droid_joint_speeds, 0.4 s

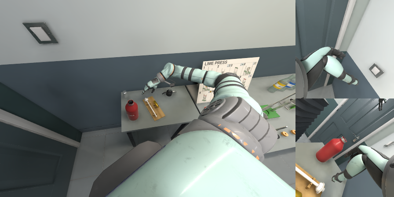R joints 20 71 -33 92 -67 66 72, 412 -306 156, 13 33 -94, 14 93 34, 46, tips 13 -2 105, 13 77 106, 5 36 62. L joints -1 142 35 123 -117 60 -34, 460 203 609, 73 -51 -44, -54 -84 8, 77, tips 13 6 104, 18 -84 105, 3 -85 105. Torso joints 327. Base. Head -36 52. Camera 77 -47 668, 46 -36 -81, -59 -81 3

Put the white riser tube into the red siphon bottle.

[0.05, -0.06, -0.04, -0.19, -0.01, 0.10, -0.15, 0.60, 0.000, 0.012, 0.000, 0.000, -0.006, -0.001, 0.002, 0.001, 0.000, -0.06, -0.76, -0.23, 0.21, -0.02, -0.57, -0.54, 0.19, 0.001, -0.026, 0.003, 0.000, 0.015, 0.000, 0.000, 0.013, 0.000, 0.000, 0.000, 0.000, 0.000, 0.00, 0.00]
